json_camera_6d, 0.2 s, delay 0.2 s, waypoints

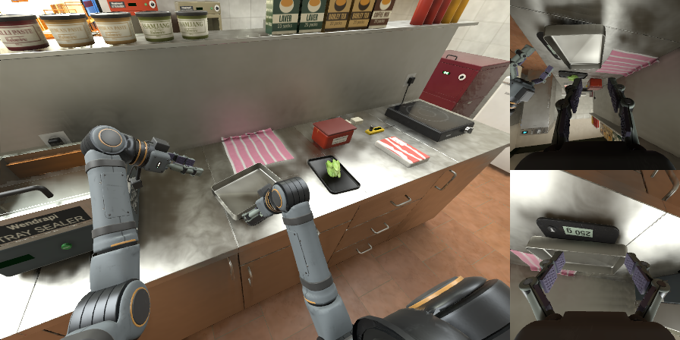R 15 121 642, -27 30 91, -79 47 -39, 100. L -191 -11 607, 59 19 79, -61 -53 59, 46. Camera 1457, 0 -75 -67
{"right": {"position": [0.015, 0.121, 0.642], "rotation": [0.548, 0.830, -0.108, -0.790, 0.471, -0.393], "gripper": 0.100}, "left": {"position": [-0.191, -0.011, 0.607], "rotation": [-0.526, 0.828, 0.192, -0.614, -0.526, 0.588], "gripper": 0.046}}

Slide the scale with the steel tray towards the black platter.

{"right": {"position": [0.007, 0.131, 0.655], "rotation": [0.549, 0.828, -0.114, -0.790, 0.470, -0.393], "gripper": 0.100}, "left": {"position": [-0.191, -0.012, 0.604], "rotation": [-0.525, 0.829, 0.191, -0.614, -0.525, 0.589], "gripper": 0.045}}
